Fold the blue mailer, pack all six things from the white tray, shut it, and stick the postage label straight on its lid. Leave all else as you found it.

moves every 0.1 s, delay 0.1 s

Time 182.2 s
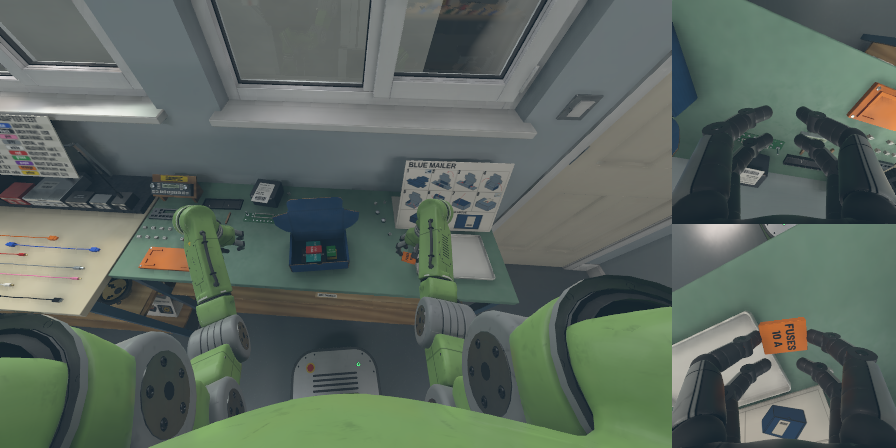C556 R569691348501600501412500548046t518469647i518532647m482522645r482476645e554621272 L408680351494597525403500477026t518521647i518479647m482479647r482521646e442633266

R438496509500529501500t500506499i500492499m500501500r500499500
R436498510500528501500t500505499i500493499m500503500r500498500
R435499510500527501500t500504499i500494499r500497500
R435499510500527501500i500495500m500503501r500497501
R435499510500526502500t500505499i500492499m500500501r500500501
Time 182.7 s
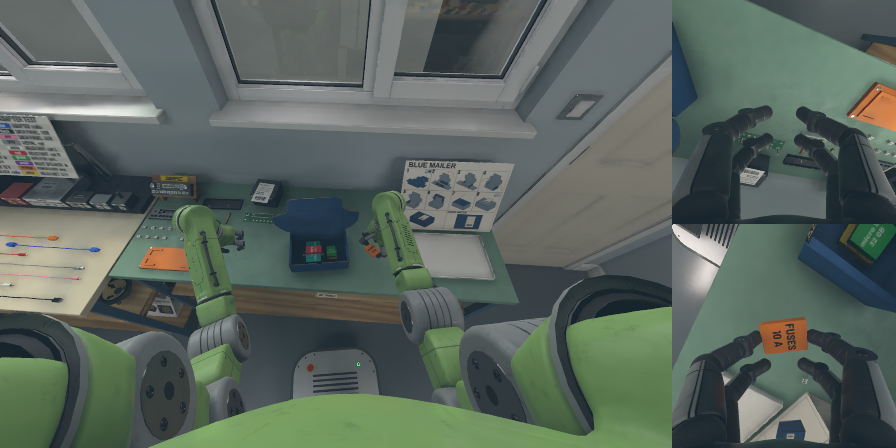C556 R537689354501600500447501585046t518470647i518532647m482524645r482475645e546617278 L408679351494597525403500477026t518521647i518479647m482479647r482521646e441633266

R435500510500526502500t500508498i500488497m500495499r500505499
R439505509500525501500i500487497m500494498
R446511508501522501500i500489498m500497499r500503499
R466524505501513501500t500506499i500491498m500501500r500499500
R487534501501505501500t500505499i500493499m500504501r500497501
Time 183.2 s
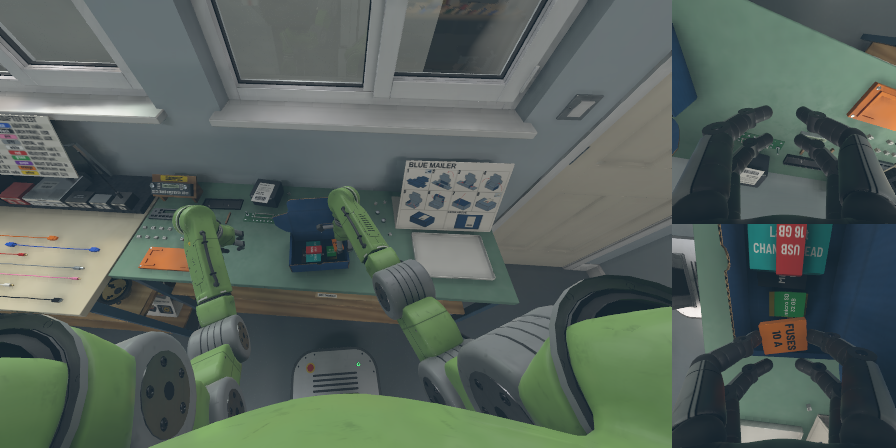C556 R506692359501600499489501599045t518470647i518531647m482521645r482478645e534612289 L408680351494597525403500477026t518521647i518479647m482479647r482521646e442633265

R499533499t500504499i500494499m500504501r500496501
R502523499m500504501r500496501
R502511500t500505499m500501500r500498500
R502504499t500507499i500491498m500498499r500502499
Rt500509499i500488498m500494499r500506499
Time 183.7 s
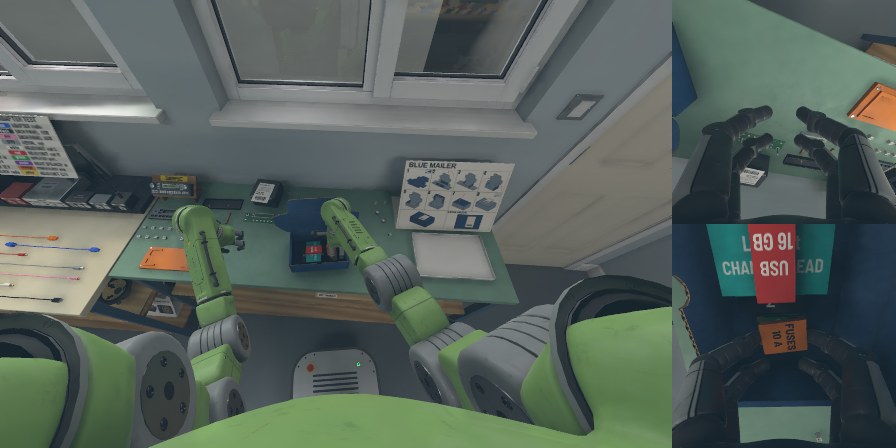C556 R502705359500600500493500600046t518469647i518532647m482525646r482474646e531616292 L408680351495597525403500477026t518521647i518479647m482479647r482521646e442633265

Rt500510498i500487497m500494499r500506499
Rt500507498i500490498m500497499r500503499
Rt500502499i500497499m500502500r500498500e500504501
R501500499t500499500i500501500m500505501r500495501
Rt500498500i500501500m500505501r500495501e500506500
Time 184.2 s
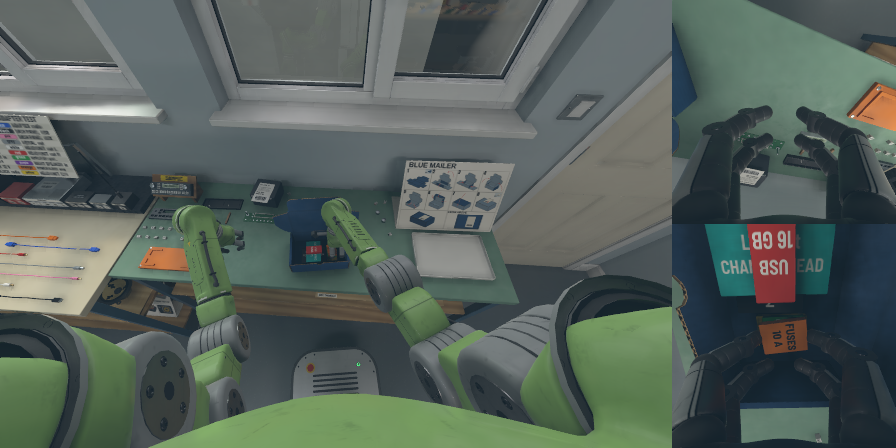C556 R502705360500600500493500600046t518470647i518532647m482520644r482479645e531616292 L408679351495597525403500477026t518521647i518479647m482479647r482521646e442633265

R501499499t500498500i500502500m500505500r500495500 Le500497501
R501499499t500497500i500502500m500504500r500496500e500503500
R500495500t500495500i500505500m500508500r500492500e500501500
R501488498t500493500i500508500m500513501r500488501e501500498
R500475499i500505500r500489501e501494497
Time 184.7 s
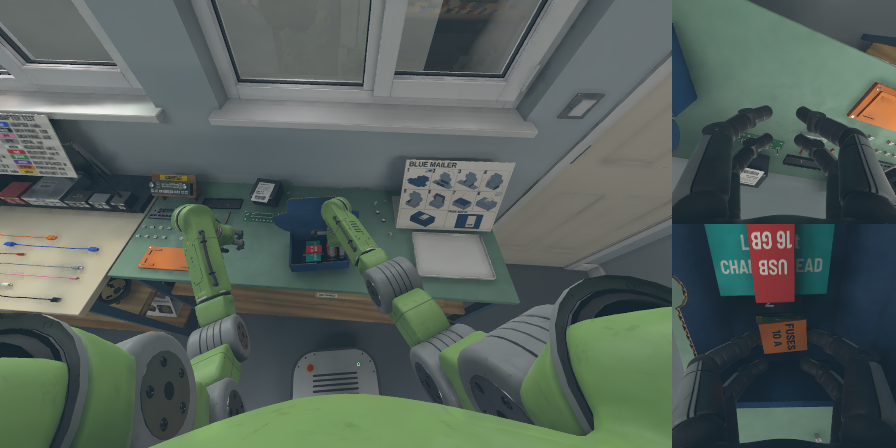C556 R502704359500600500493500600054t518465647i518535647m482528645r482472645e532617291 L408679351495597525403500477026t518521647i518479647m482479647r482521646e442632265

R501465499m500508501
R501460499
R501462499
R501469499
R501482499r500499500
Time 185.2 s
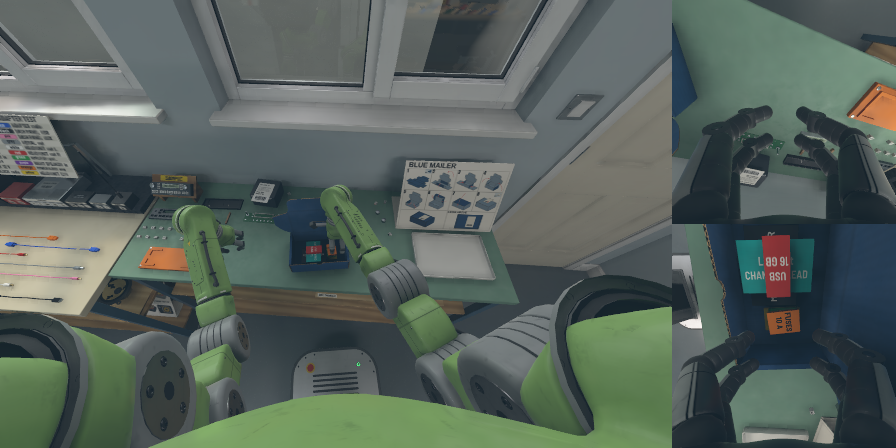C556 R502688360499600501493499600064t518460647i518540647m482539646r482461646e533614289 L408679351495597525403500477026t518521647i518479647m482479647r482521646e442633265

hold
hold
hold
R501499499
hold
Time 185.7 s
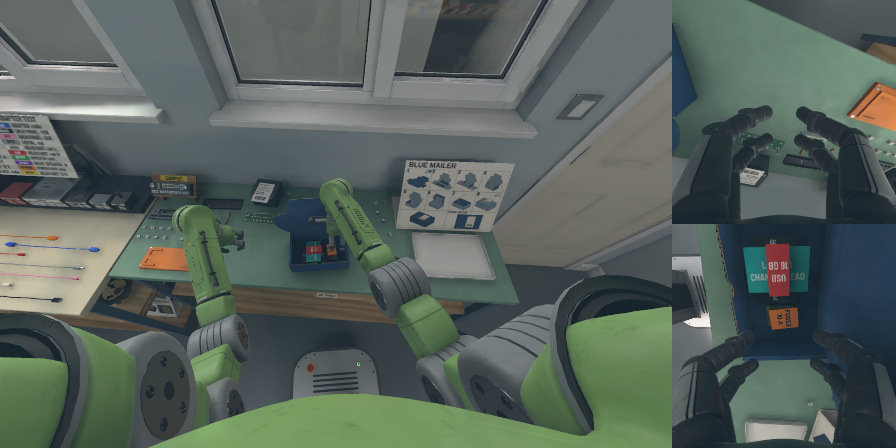C556 R502684359500600500493500600064t518460647i518540647m482539646r482460646e533612289 L408679351495597525403500477026t518521647i518479647m482479647r482521646e442633265

hold
R502499499
hold
R501499499
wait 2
R502499484
R503499472
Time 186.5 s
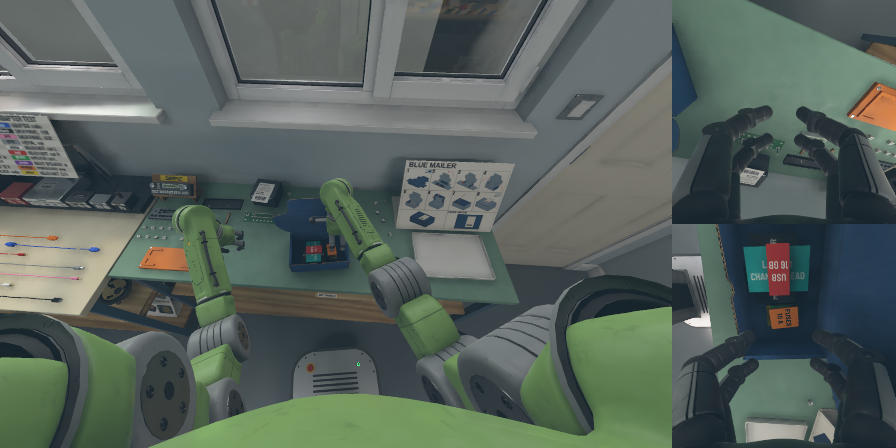C556 R502683359500600500493500600064t518460647i518540647m482539646r482460646e533612289 L408679351495597525403500477026t518521647i518479647m482479647r482521646e442633265

R503500476
hold
hold
hold
hold
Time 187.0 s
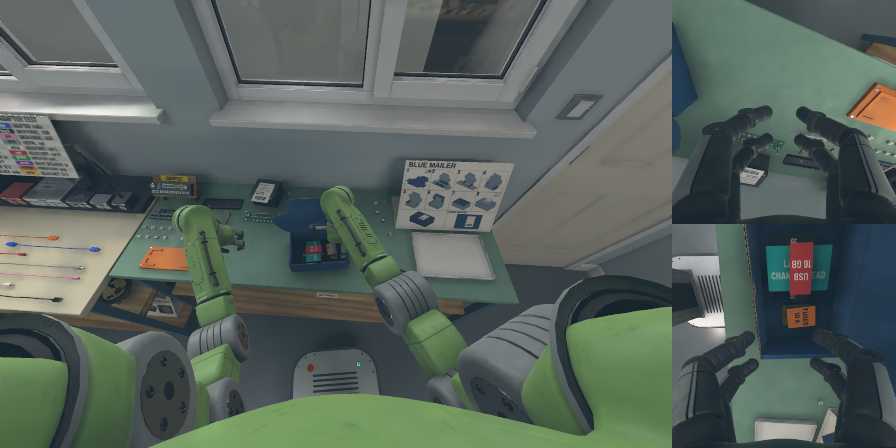C556 R503683352500600501493499600064t518460647i518540647m482540646r482460646e535613282 L408679351495597525403500477026t518521647i518479647m482479647r482521646e442633266

hold
hold
R501500498
hold
R500500499
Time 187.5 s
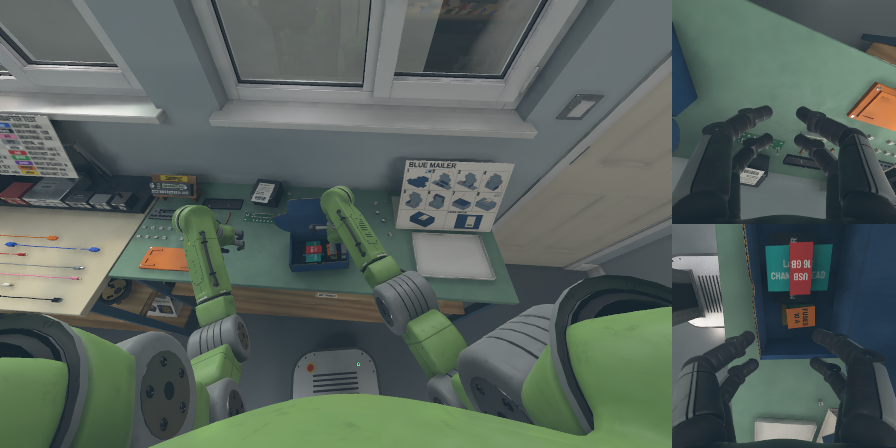C556 R503684352500600500493500600064t518460647i518540647m482540646r482460646e535613282 L408679351495597525403500477026t518521647i518479647m482479647r482521646e442633266

hold
hold
R505493501500500504500t500506500i500494500m500494500r500506500 L504497502502507499500
R509486502499500509500t500511500i500489500m500489500r500511500 L508494505504514497500
R513480504499500514500t500512500i500488500m500488500r500512500 L513491507506521496500
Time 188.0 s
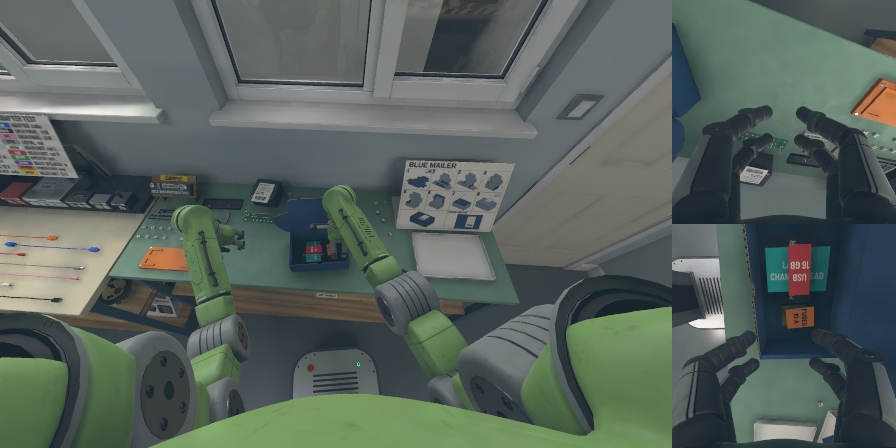C556 R504682352496600500493500600058t518463647i518537647m482537647r482463646e536613281 L409679352497596527401502484026t518521647i518479647m482479647r482521646e442633265

R515476505499500517500t500512500i500488500m500488500r500512500 L515490510507525495500
R517472506499500519500t500502500i500498500m500498500r500501500 L516490512508528495500
R518471507498500520500t500506498i500491498m500492498r500508498 L516490513508529495500
R518470508498500521500t500503500i500497500m500498500r500502500e517497506 L516490512508529494500
R518470508498500522500t500504500i500495500m500496500r500504500e517498509 L516489512508529494500
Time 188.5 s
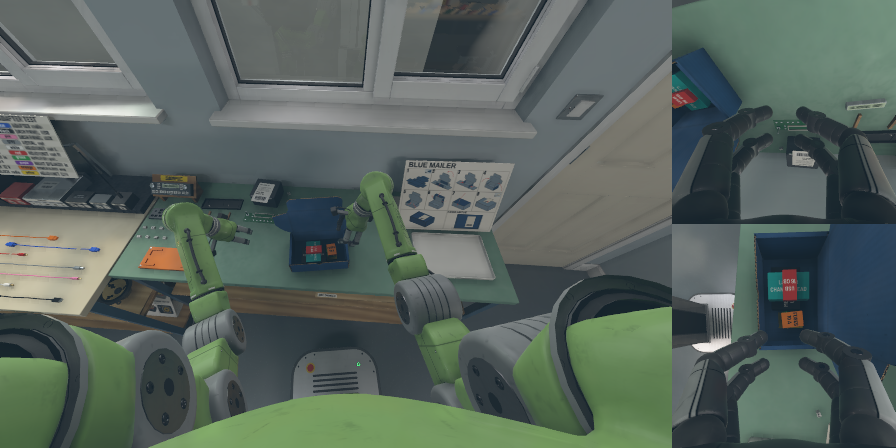C556 R510669356465594498493499600031t518476646i518524646m482524646r482476646e544610280 L417674358520592535405509531026t518521647i518479647m482479647r482521646e439632268

R518470507498500522500t500499501i500500501m500500501r500499501e517495511 L517489513508529494500
R518470507498500521500t500506498i500490497m500490497r500510498e517491513 L517489513508529494500
R518471507498500521500t500501500i500499500m500499500r500501500e517492515 L516490512507529494500
R517472509498500522500t500504499i500495499m500496499r500504499e517492518 L516489513508529495500
R512477515498500522500t500498501i500504501m500503501r500498501e516492525 L516489514508529495500
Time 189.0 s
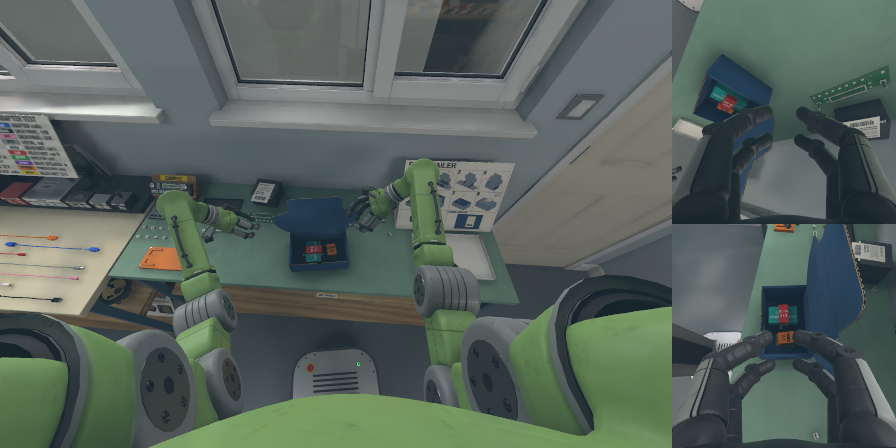C556 R518653360432574496494499600021t518480646i518518646m482519645r482481645e552607284 L426669365547584529435511575026t518521647i518479647m482479647r482521646e433628278

R506484522498499521500i500503501m500502501 L517490513508529494500
R499493530498500519500 L517490513508529494500
R494499534499500517500 L516490513507527495500
R493503530499501513500 L513491511506523496500
R494503523500501509500 L510492508505518496500
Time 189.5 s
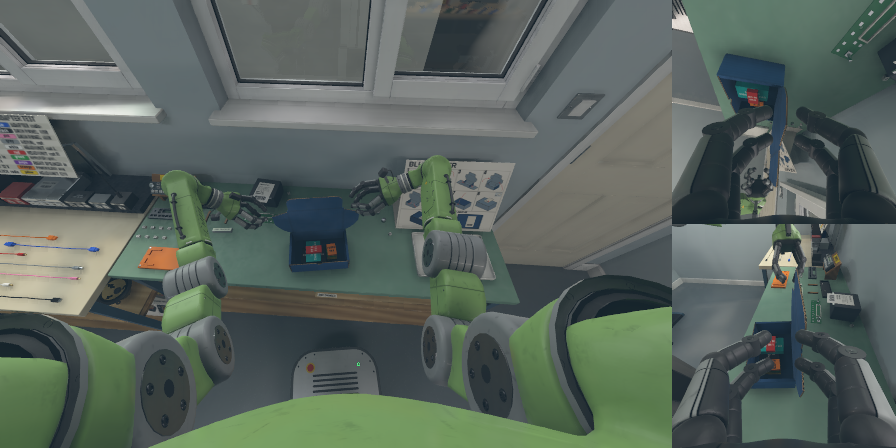C556 R519647374412546493492500600025t518479647i518521647m482521646r482480646e560603301 L435663371565575510481503598026t518521647i518479647m482479647r482521646e427618293

R496502511500501505500 L506495503503510498500
R498500502
hold
hold
hold
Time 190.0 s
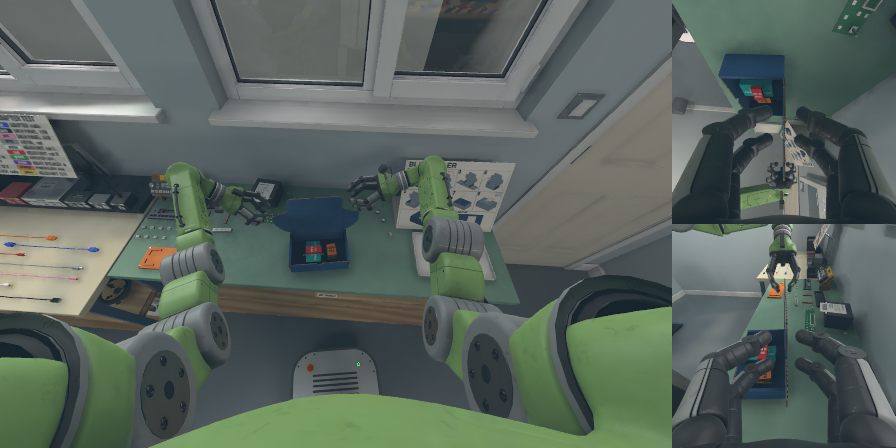C556 R517647378409540494493500600025t518479647i518521647m482521646r482480646e561602308 L437662373568573505493500600026t518521647i518479647m482479647r482521646e426614299

hold
R500500500
L501499499
hold
R500499498
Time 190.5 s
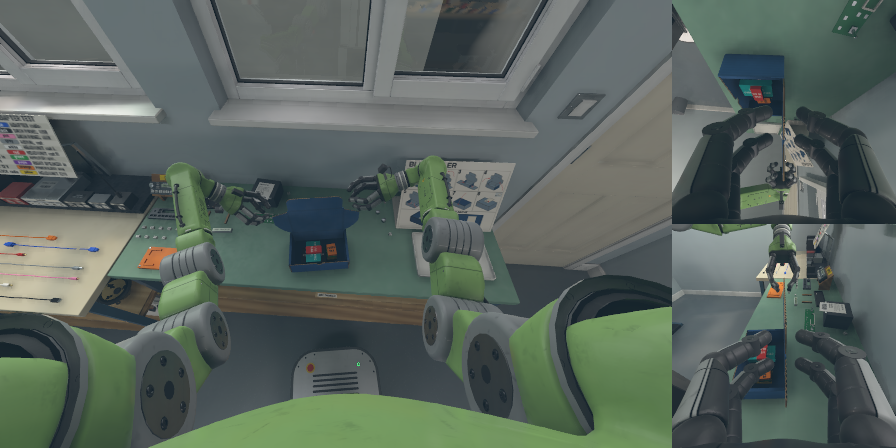C556 R517647378409540494493500600025t518479647i518521647m482521646r482480646e561603308 L437662373568573505493500600026t518521647i518479647m482479647r482521646e426614299

hold
hold
R490504497501500500500e495509497 L508508499e499500502
R480509495e495508498 L516516500500501500500e507507502
R475511494501500500500 L520520499
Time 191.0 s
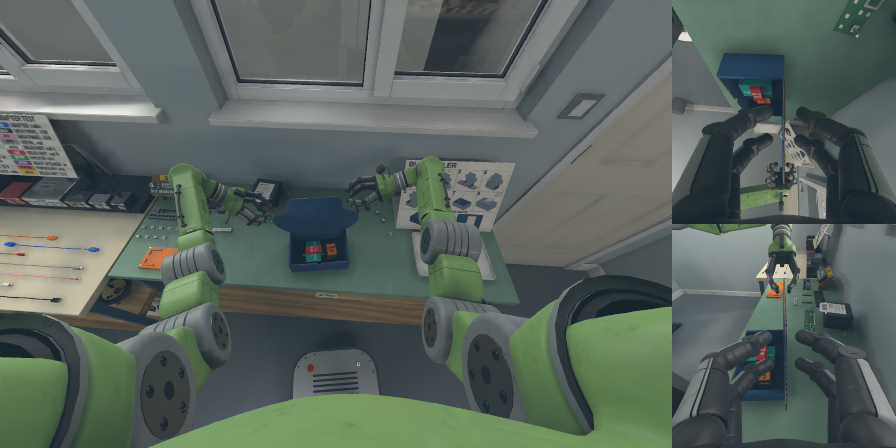C556 R514649378409541494493500600025t518479647i518521647m482521646r482480646e560604308 L439664373568573504493500600026t518521647i518479647m482479647r482521646e426614299

R477508496 L518517500
R479508497 L516516500500500500500
R482508497 L515514500
R489504498 L510508499
R496501498
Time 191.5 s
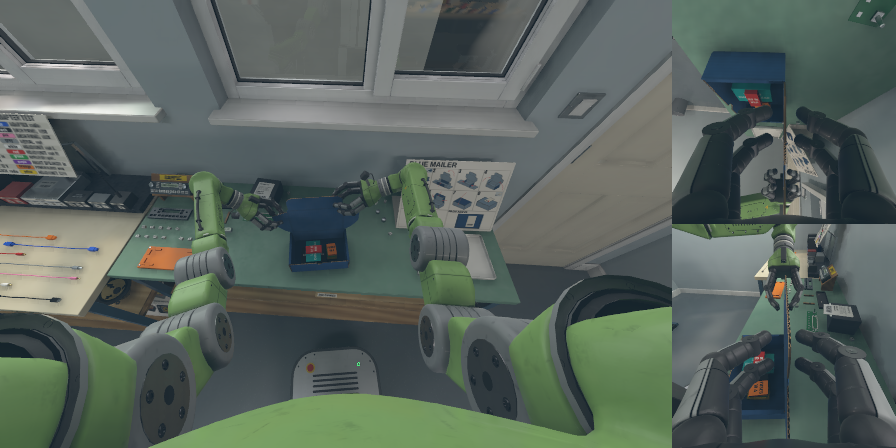C556 R503653377409541494493499600025t518479647i518521647m482521646r482480646e555606306 L448673374568573503494501600026t518521647i518479647m482479647r482521646e431618299

hold
L500499498
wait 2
Re499518496
R501498498 L500498498
hold
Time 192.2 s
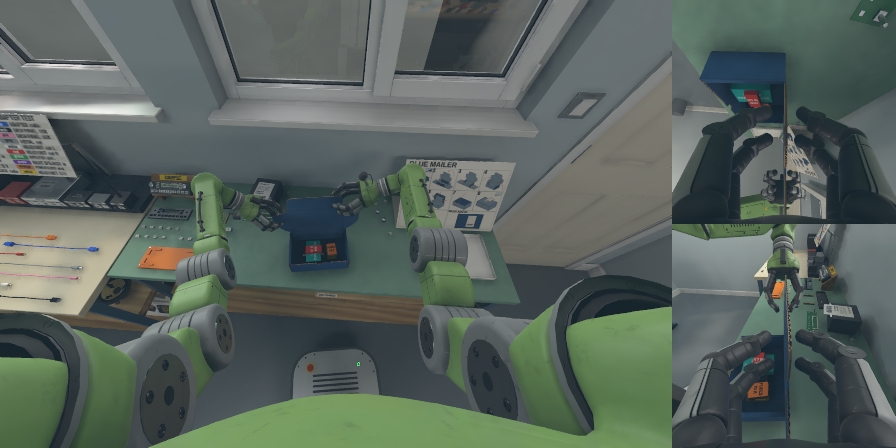C556 R503653377409541494494499600025t518479647i518521647m482521646r482480646e554607306 L448673374568573504494500600026t518521647i518479647m482479647r482521646e431619298

hold
L501499499
L501499499
Rt500505500i500495500m500496500r500504500 Lt500495500i500505500m500505500r500496500
L500500498
Rt500505500i500495500m500495500r500504500 Lt500494500i500505500m500505500r500496500
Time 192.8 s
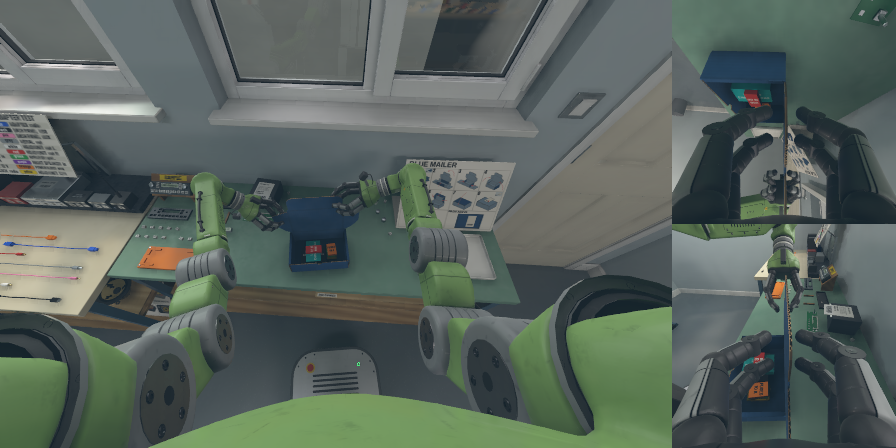C556 R503653377409541494494499600024t518480647i518520647m482520646r482480646e554607306 L448673374568573504494500600024t518520647i518480647m482480647r482520646e431619298

Rt500505500i500495500m500495500r500504500 Lt500495500i500505500m500505500r500496500
Rt500505500i500495500m500496500r500504500 L501499499t500495500i500505500m500505500r500496500
Rt500505500i500495500m500495500r500504500 Lt500495500i500505500m500505500r500496500
Rt500505500i500495500m500495500r500504500 Lt500495500i500506500m500505500r500496500
Rt500505500i500495500m500495500r500504500 Lt500495500i500506500m500505500r500496500
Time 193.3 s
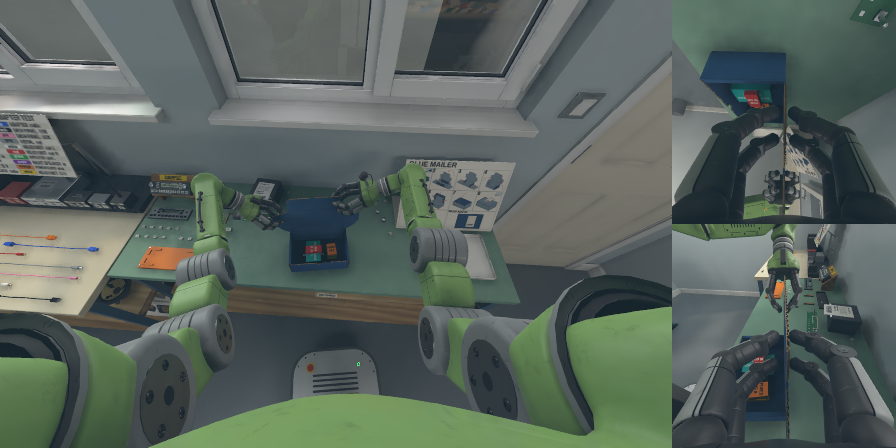C556 R503653377409541494494499600007t518489647i518512647m482513646r482486646e554607306 L448673374568573504494500600007t518511647i518488647m482488647r482514646e431619298

R500499498502501500500t500505500i500494500m500495500r500504500 Lt500495500i500506500m500505500r500496500
R501499496506501501500t500504500i500497500m500495500r500504500e500512491 Lt500499499i500501499m500505499r500495500
R501500493513500501500t500500499i500500499m500500499r500504500 Lt500500499m500500499r500495500
R500500491522499502500t500499499m500501499r500504500 Lm500500499r500495500
R500502489529500502500t500505498i500490496m500493497r500505498 Lt500495499i500506498m500506498r500497499
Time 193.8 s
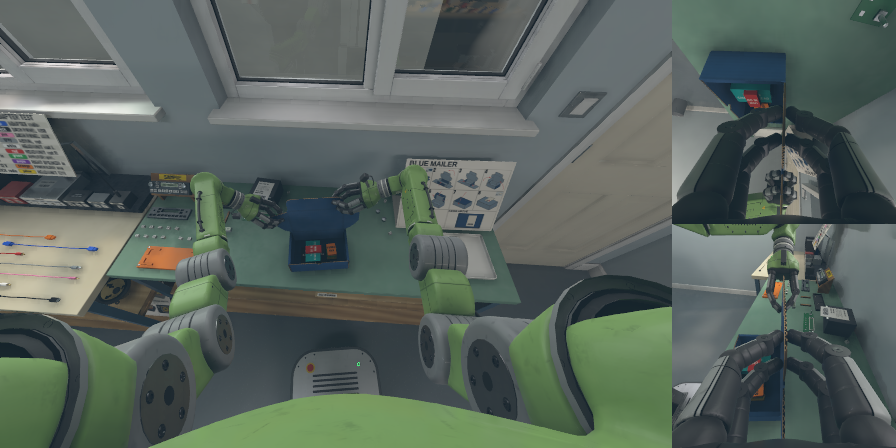C556 R503652376408540498494493600000t518493647i518509648m482508647r482491647e554610301 L448672373568573504494500600001t518508647i518491647m482492647r482509647e431619298

R501504487535500503500t500510496i500483493m500487495r500511494 Lt500491497i500513495m500514495r500493496
R501506487539500503500t500513495i500477490m500482492r500517491 Lt500488495i500518492m500520491r500487493
R501509487541500503500t500510495m500485493 Lt500487494i500518492r500486493
R501511489542500503500t500508496m500487494 Li500516493
R501513490542500503500r500518492 Li500516492
